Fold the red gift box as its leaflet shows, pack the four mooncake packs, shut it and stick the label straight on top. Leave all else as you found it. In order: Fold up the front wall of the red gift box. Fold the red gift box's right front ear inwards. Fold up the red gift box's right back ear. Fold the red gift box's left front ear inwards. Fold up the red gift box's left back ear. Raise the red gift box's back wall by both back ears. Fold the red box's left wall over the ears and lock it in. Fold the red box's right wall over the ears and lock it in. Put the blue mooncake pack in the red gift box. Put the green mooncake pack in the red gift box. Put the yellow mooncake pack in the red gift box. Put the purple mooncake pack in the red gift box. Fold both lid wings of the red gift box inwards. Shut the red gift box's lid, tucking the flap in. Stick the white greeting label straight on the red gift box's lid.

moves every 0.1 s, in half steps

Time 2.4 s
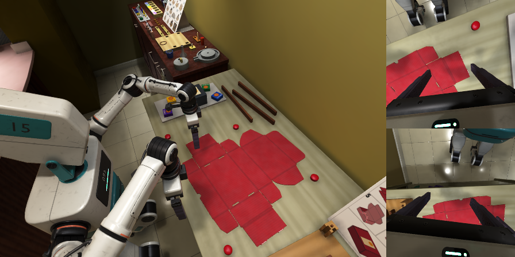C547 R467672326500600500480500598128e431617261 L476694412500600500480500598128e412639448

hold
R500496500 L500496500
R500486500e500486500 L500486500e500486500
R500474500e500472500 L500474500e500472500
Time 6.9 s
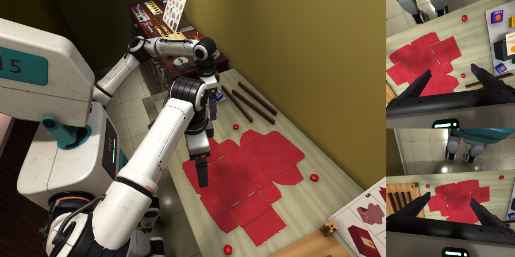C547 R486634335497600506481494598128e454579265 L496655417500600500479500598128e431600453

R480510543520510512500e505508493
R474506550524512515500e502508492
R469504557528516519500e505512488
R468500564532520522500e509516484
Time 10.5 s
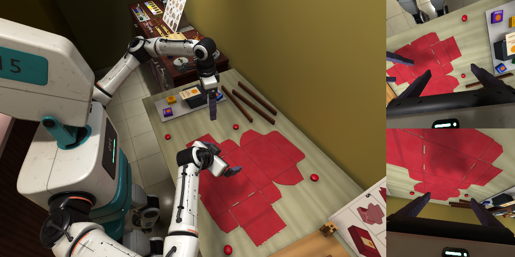C547 R508675365540577549437485576128e473621257 L496655417500600500479500598128e431600453

R455558458497554549500
R455552458494552544500
R453546459492550540500e506518508
R453540459490548537500e506520508
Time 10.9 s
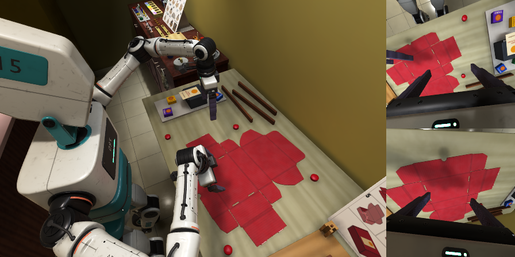C547 R498687356527591532479473594128e474624259 L496655417500600500478500598128e431600453

R453536462490546532500e506514511
R455530463488542529500e505510509
R459526465488538524500e504510507
R463520468488536520500e504510507
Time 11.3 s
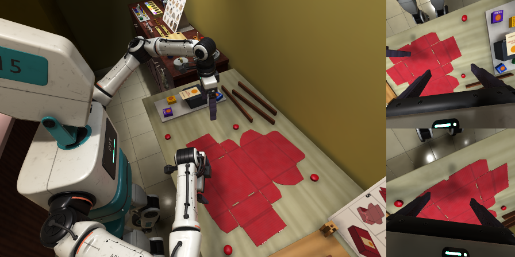C547 R489694347515597517516480597128e475627261 L496655417500600500479500598128e431600453

R465516469487532518500e504510507
R467512472488528516500e504512507
R472510477489526513500
R475508479490522512500
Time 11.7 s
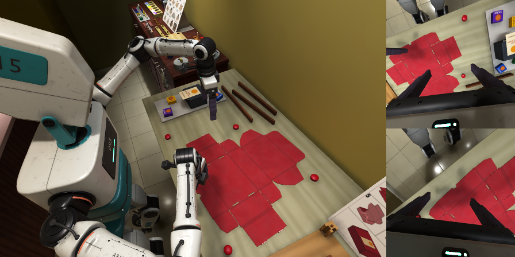C547 R481697341506600506540492591128e476629262 L496655417500600500479500598128e431600453

R482506483491516509500
R485504485494514506500
R490504490496510505500
R492502493497506504500
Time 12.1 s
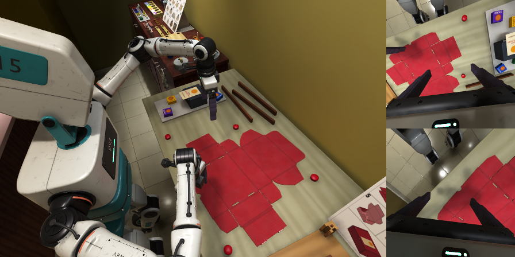C547 R478698338501600501549498587128e476629262 L496655417500600500479500598128e431600453

hold
hold
hold
L523536483496492488460
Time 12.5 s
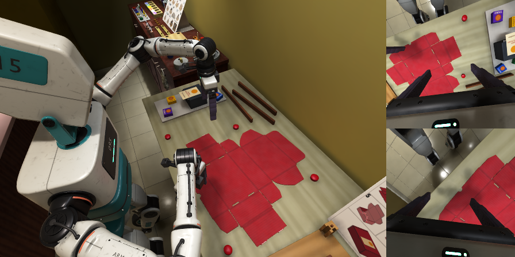C547 R477698338500600500551500586128e476629262 L497656417501600500478501597128e431600453

L545570465491486475460
L551580455488484473460
L551570450483484473500
L545564444480484475460e502532512
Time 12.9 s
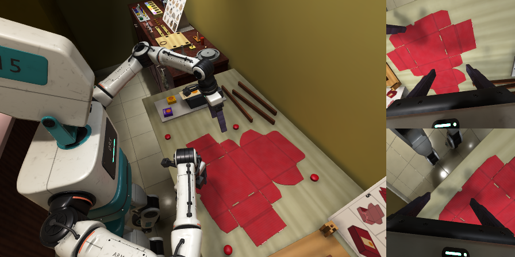C547 R478698338500600500551500586128e476629262 L508673407521597491468516593089e433608457

L541560440476484476460e503530510
L537554437474484477460
L534548437474486480460
L530544437470488482460
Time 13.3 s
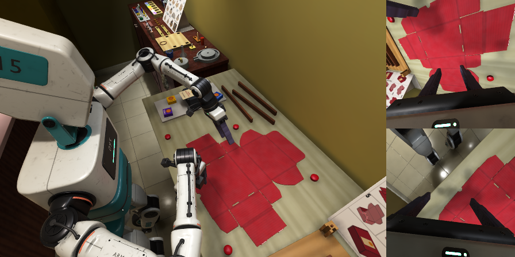C547 R478698338500600501551500586128e476629262 L516684393537590477461538584050e434615458

L525542437469488485460
L518550445474488489460
L514556454479492491460e510538497
L507538474488496495465e507524496
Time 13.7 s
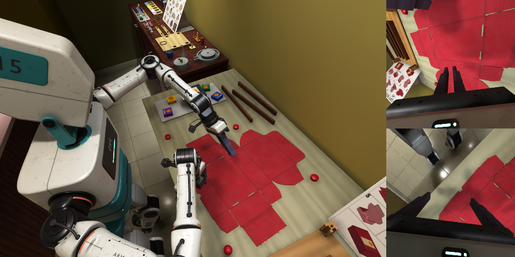C547 R478698338500600500551500586128e476629262 L519695382546581465459555573003e436624458

L502512492495498498500e502506499
hold
hold
hold
hold
